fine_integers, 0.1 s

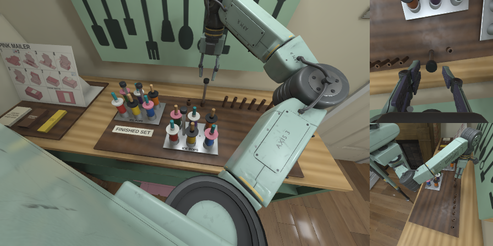R 735 169 212, 0 0 -100, -16 99 0, 46. Base. Head 26 52. Camera 223 33 514, 55 27 -79, 44 -90 0
73537,16853,21221,2553,-31266,47,4614,0,0,0,4537,9074

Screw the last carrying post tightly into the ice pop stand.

73673,16854,17784,2556,-31269,36,4618,-1,-2,0,4535,9074
